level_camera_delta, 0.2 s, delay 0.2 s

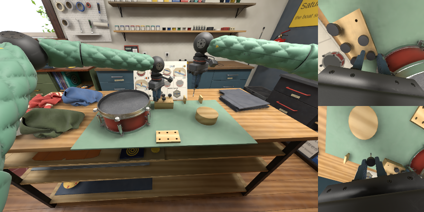R 207 231 582, 0 100 0, -78 0 -62, 24. L -14 335 623, 0 100 0, -55 0 -84, 35. Base. Head 1 32. Camera 421, 0 54 84, 100 0 0

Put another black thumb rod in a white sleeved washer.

R500500500500500500476 L500500500500500500465 B500500500 E501500
